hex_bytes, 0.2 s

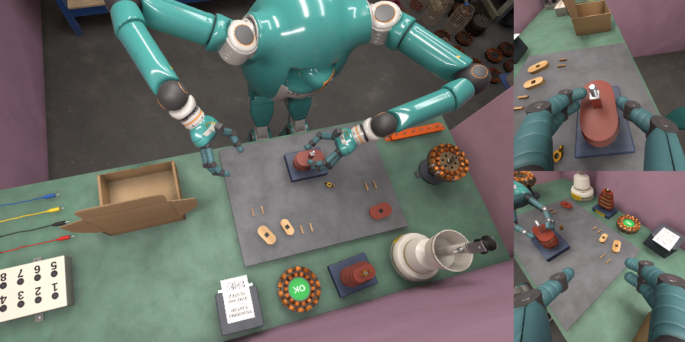R -4 852 339, 62 65 -44, -48 -13 -87, 73, tips 0 -45 145, 12 44 147, -12 45 146. L 253 959 406, -78 60 -19, -12 14 98, 47, tips 0 33 146, 12 -25 145, -12 -36 147. Base. Camera 1062, 8 94 34, 100 -8 0

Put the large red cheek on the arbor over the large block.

7F38A6A467AB7EC8176BD80080080080080080080080080083A7CF7A47F27EC7F16B38008A87FF80071E80D8007667FB800800800
